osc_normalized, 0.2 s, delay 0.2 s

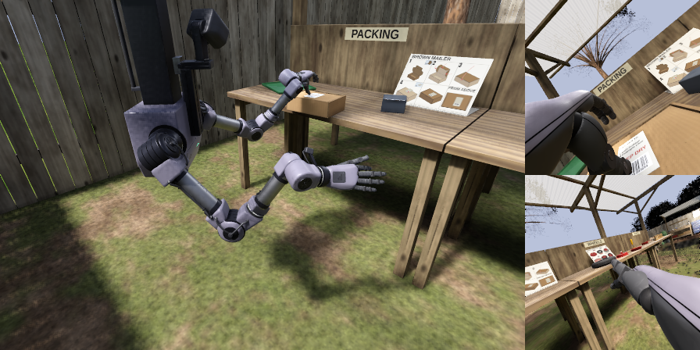R 657 -179 869, 46 76 -47, 89 -38 25, 5, tips 56 104 74, 26 102 126, 5 147 108, -20 142 100, -44 121 87. L 616 616 988, 43 52 -74, -47 -57 -67, 68, tips 16 -5 125, 24 -88 126, 5 -88 126, -11 -40 66, -27 -38 59. Base. Camera 399 -1035 1332, -4 88 -48, 100 3 -3

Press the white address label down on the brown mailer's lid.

[0.000, 0.000, 0.000, 0.000, 0.000, 0.000, 0.89, 0.000, 0.000, 0.000, 0.000, 0.000, 0.000, 0.000, 0.000, 0.000, 0.000, 0.000, 0.000, 0.000, 0.000, 0.000, 0.061, 0.076, -0.016, 0.000, 0.000, 0.000, -0.42, 0.000, 0.000, 0.000, 0.000, 0.000, 0.000, 0.000, 0.000, 0.000, 0.000, 0.000, 0.000, 0.000, 0.000, 0.000, 0.000, 0.000, 0.000]
